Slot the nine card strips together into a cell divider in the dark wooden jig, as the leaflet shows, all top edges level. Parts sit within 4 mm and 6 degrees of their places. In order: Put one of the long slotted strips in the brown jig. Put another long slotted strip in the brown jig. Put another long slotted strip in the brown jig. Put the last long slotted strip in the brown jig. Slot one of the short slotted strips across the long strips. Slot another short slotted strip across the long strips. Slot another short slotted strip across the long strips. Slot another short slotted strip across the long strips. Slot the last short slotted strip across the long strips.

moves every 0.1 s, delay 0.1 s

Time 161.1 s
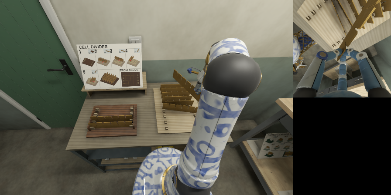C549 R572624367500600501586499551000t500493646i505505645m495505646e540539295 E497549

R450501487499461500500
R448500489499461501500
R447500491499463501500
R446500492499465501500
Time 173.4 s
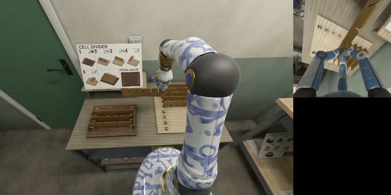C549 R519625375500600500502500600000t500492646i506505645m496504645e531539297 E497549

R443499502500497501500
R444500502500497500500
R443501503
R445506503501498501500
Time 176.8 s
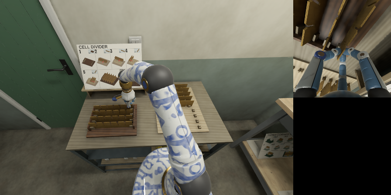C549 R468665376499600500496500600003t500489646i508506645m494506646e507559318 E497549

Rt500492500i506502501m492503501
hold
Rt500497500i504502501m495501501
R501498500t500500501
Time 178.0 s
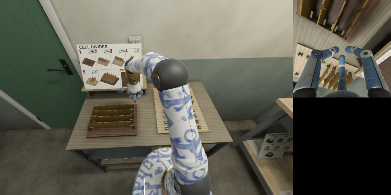C549 R482649378498600500496499600019t500482647i515509647m485509646e516551312 E497549

R554499506
R555500506500500499500
R555500507
R555500507
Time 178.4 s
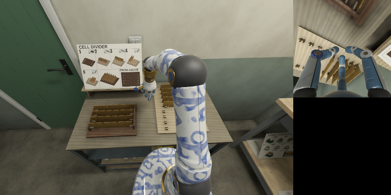C549 R505648380498600501496499600019t500482647i515509647m485509646e526548311 E497549

R554500507499500499500
R555499507
R554500507
R554501506
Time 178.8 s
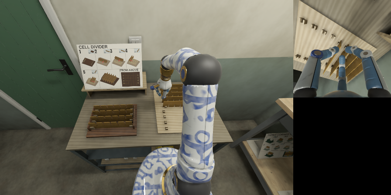C549 R528648384499600500496500600019t500482647i515509647m485509646e535548312 E497549

R554503506
R551505506
R539509505
R524511503
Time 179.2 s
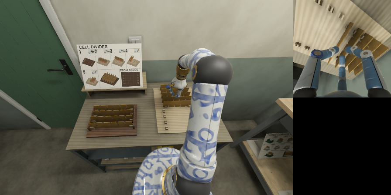C549 R550649386499600500496500600019t500482647i515509647m485509646e543550314 E497549

R511509502
R504504501
R500501500
hold
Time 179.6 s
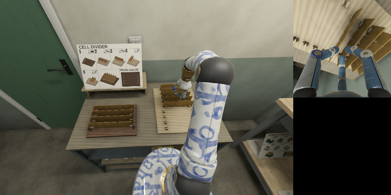C549 R557653387499600500496500600019t500482647i515509647m485509646e546552316 E497549

R499500500500500499500
R500500500
hold
hold
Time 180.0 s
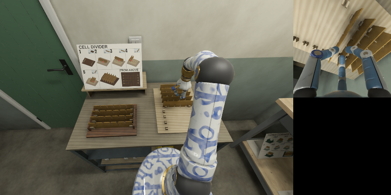C549 R557653387500600500496500600019t500482647i515509647m485509646e546552316 E497549

hold
R500508499
R499517499
R499522499
R500522499
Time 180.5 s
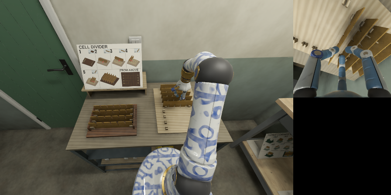C549 R557657387500600500496500600019t500482647i515509647m485509646e546553318 E497549

R500520499501501500500
R500516499
R500508500
R500503500
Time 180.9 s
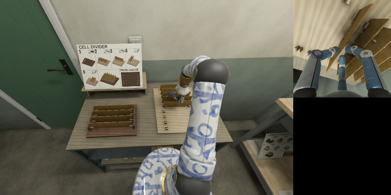C549 R557665387500600500497500600019t500482647i515509647m485509646e546556320 E497549

hold
hold
Rt500503500i498498500m502499500
Rt500506500i496497500m504498500
Ri496497500
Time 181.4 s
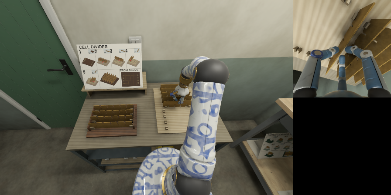C549 R557666387500600500497500600019t500483647i515509647m485509646e546556321 E497549

Rt500506500i495498500m504497500
Rt500506500i495498500m504497500
Rt500506500i495497500m504497500
Rt500500499i499499500m505497500
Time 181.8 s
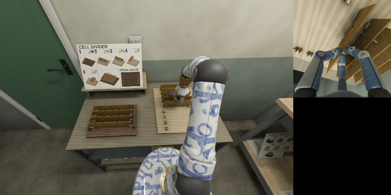C549 R557666387500600500497500600008t500489647i511506647m489507647e546556321 E497549

Ri500499499m506496499
Rm506496499
Rt500515493i484490490m515491490
Rt500527484i471483477m526484476
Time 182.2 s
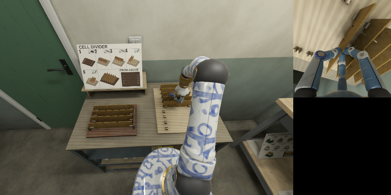C549 R557666387500600500497500600005t500488647i509506647m493505648e546556321 E497549

Rt500534476i463479464m534479462
R500498500t500532477i466479466m533479464
R500489500
R500477500
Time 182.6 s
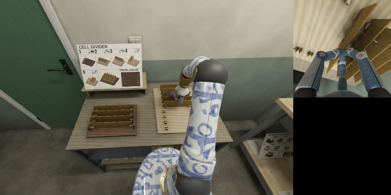C549 R557666387500600500497500600000t500492646i505504645m496504646e546556321 E497549

R500463500
R499454499500499500500
R492450498500498500500
R482453496499496500500
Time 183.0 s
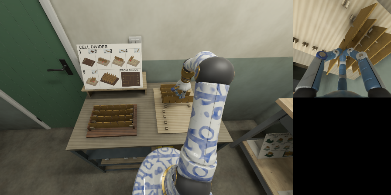C549 R557652387500600501496499600000t500492646i505505645m496505646e545551315 E497549

R466465493499492500500
R453479490499488500500
R445490488499484500500
R444496488500482500500
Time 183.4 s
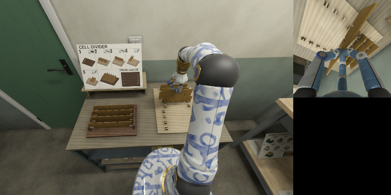C549 R544637384500600501485499599000t500492646i505505645m496505646e540545307 E497549

R444499488500480500500
R444499488499478501500
R444500488499476501500
R444500488500475500500
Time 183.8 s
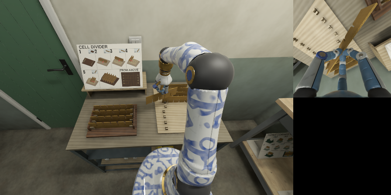C549 R520635378500600500457500590000t500492646i505505645m496505646e534543304 E497549

R443499488500475500500
R444499488500474501500
R444500488500474501500
R444500488500475500500
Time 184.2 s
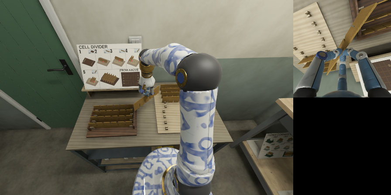C549 R496635373500600500427500568000t500492646i505505645m496505646e527543304 E497549

R444500488499475500500
R444500488499475500500
R444499488500477501500
R444499487501479501500
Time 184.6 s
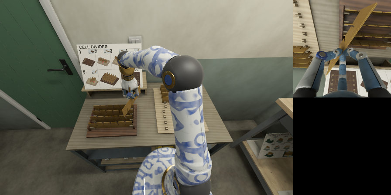C549 R472635368501600500407501537000t500492646i505505645m496505646e519547307 E497549

R444500487500480501500
R444500488500482500500
R443500488500485500500
R444500488500488501500
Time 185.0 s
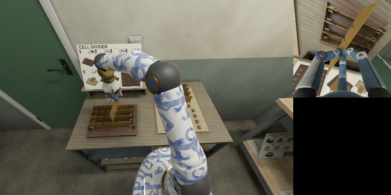C549 R448635362501600500400501508000t500492646i505505645m496505646e508553311 E497549

R445502488501492501500
R448504488501496501500
R458507490
R472510494
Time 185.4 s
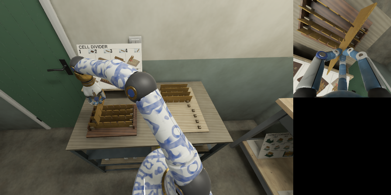C549 R425636357501600500400501495000t500492646i505505645m496505646e493564313 E497549

R487508498
R496504499
R500501500
hold
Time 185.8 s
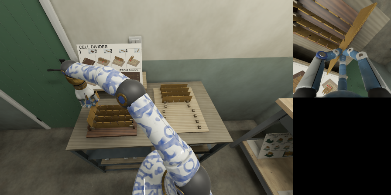C549 R417639355500600500400500495000t500492646i505505645m496505646e487570313 E497549

hold
hold
R503508500500500501500
R504517500500501501500
R503519501
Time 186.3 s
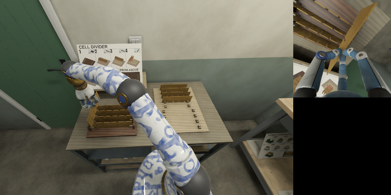C549 R418640355499600500400499495000t500492646i505505645m496505646e488569314 E497549

R501517500
R501516500
R501515500
R500517500
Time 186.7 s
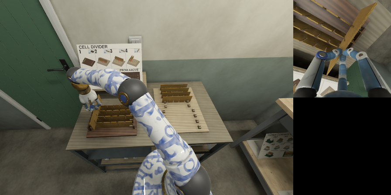C549 R419648356499600500400499496000t500492646i505505645m496505646e488570315 E497549

R500520500
R500521500
R500521500
R500520500
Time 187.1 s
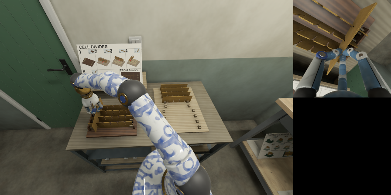C549 R419656356499600500400499496000t500492646i505505645m496505646e487572316 E497549

R500517500
R500510500
hold
hold
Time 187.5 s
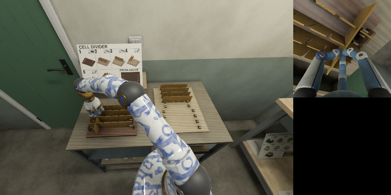C549 R419663356499600500400499496000t500492646i505505645m496505646e486575317 E497549

hold
R500499500t500518489i479487484m520487483
R500498500t500502499i498499499m502499499
Rt500499500i501500500m499500500
